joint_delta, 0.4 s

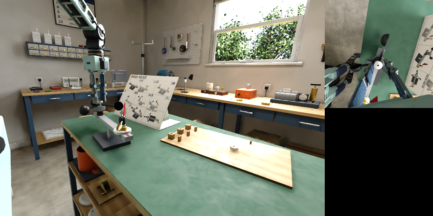R joints -66 45 -25 78 19 62 101, 403 452 167, 0 -1 -100, 89 47 0, 38. Torso joints 455. Base. Camera 122 -257 294, 68 70 -23, 72 -69 2

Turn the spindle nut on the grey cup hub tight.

R574480622503404483044500
